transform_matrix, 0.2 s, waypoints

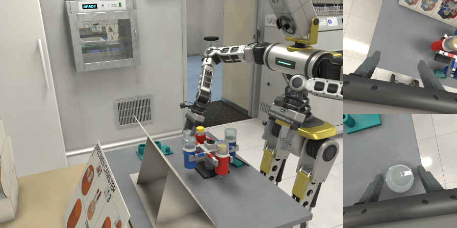R 420 -312 33, 42 -1 -91, -3 -100 0, 73. L 363 262 232, 42 2 -91, 6 -100 1, 80. Base. Camera 1055 1025 722, -35 -86 -36, -92 39 -3
right matrix: 0.906 -0.026 0.423 0.420 -0.025 -1.000 -0.007 -0.312 0.423 -0.004 -0.906 0.033; gripper: 0.073
left matrix: 0.906 0.058 0.420 0.363 0.055 -0.998 0.019 0.262 0.421 0.006 -0.907 0.232; gripper: 0.080
base: 0.000 0.000 0.000

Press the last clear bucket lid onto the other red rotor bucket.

right matrix: 0.906 -0.025 0.423 0.420 -0.024 -1.000 -0.008 -0.312 0.423 -0.003 -0.906 0.029
left matrix: 0.906 0.058 0.420 0.364 0.055 -0.998 0.019 0.263 0.421 0.005 -0.907 0.232
